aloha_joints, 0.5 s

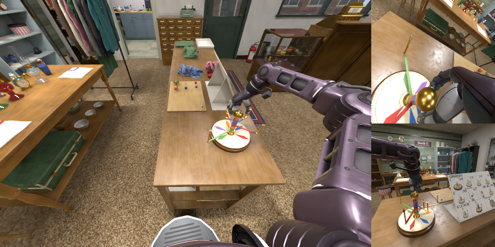R joints 102 59 -109 70 116 -71 -54, 526 -348 188, -13 -23 -97, 48 84 -26, 53, tips 13 6 105, 20 72 105, 6 72 105, -8 34 55, -18 33 50. Torso joints 688. Base. Head -10 47. Camera 130 -17 589, 67 -12 -73, -17 -98 0
[1.786, 1.024, -1.903, 1.230, 2.031, -1.233, -0.943, 0.66, 0.013, 0.006, 0.105, 0.020, 0.072, 0.105, 0.006, 0.072, 0.105, -0.008, 0.034, 0.055, -0.018, 0.033, 0.050, 0.688, 0.000, 0.000, 0.000, -0.174, 0.820]

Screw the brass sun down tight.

[1.769, 1.018, -1.897, 1.219, 2.034, -1.235, -0.976, 0.64, 0.013, 0.009, 0.105, 0.020, 0.070, 0.105, 0.006, 0.070, 0.105, -0.008, 0.034, 0.055, -0.018, 0.033, 0.050, 0.688, 0.000, 0.000, 0.000, -0.174, 0.820]
